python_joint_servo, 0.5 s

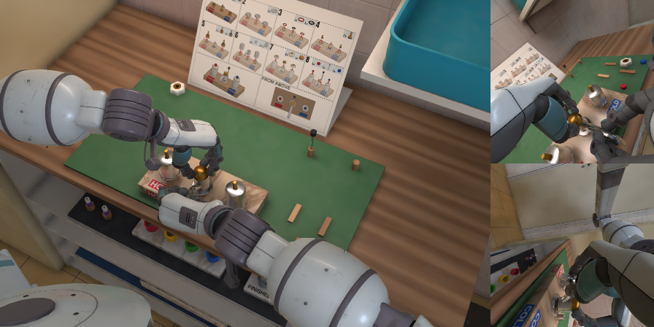R joints 129 25 -97 125 64 -19 -27, 524 268 109, 47 60 -65, -66 73 19, 7, tips 22 42 153, 30 72 155, 7 68 151. L joints 127 84 -83 136 70 -68 46, 595 314 110, 0 0 -100, -98 18 0, 19, tips 20 -36 153, 34 -76 155, 8 -75 154. Torso joints 275. Base. Camera 236 -276 1043, 38 46 -80, 76 -65 -1
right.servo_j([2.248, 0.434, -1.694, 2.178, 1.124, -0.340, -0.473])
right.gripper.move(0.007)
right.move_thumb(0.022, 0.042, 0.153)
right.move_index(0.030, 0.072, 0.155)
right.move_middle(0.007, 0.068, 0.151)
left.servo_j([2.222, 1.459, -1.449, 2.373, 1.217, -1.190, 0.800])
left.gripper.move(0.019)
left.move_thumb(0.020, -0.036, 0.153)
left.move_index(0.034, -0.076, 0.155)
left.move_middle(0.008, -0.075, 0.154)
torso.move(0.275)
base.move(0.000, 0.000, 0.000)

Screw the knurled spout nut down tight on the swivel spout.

right.servo_j([1.989, 0.359, -1.476, 2.255, 0.700, -0.743, -0.135])
right.gripper.move(0.000)
right.move_thumb(0.024, 0.061, 0.148)
right.move_index(0.029, 0.056, 0.148)
right.move_middle(0.007, 0.066, 0.151)
left.servo_j([2.209, 1.477, -1.453, 2.341, 1.313, -1.097, 0.599])
left.gripper.move(0.004)
left.move_thumb(0.020, -0.070, 0.141)
left.move_index(0.031, -0.056, 0.147)
left.move_middle(0.008, -0.060, 0.147)
torso.move(0.278)
